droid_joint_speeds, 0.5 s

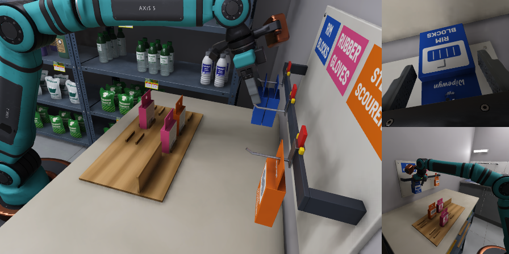R joints 13 18 67 -6 67 11, 911 -223 224, 42 -19 -89, 40 91 -1, 84. Camera 642 -777 481, 14 82 -55, 99 -12 6

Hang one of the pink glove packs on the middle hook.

[-0.03, -0.18, 0.22, -0.02, -0.04, 0.03, 0.24]
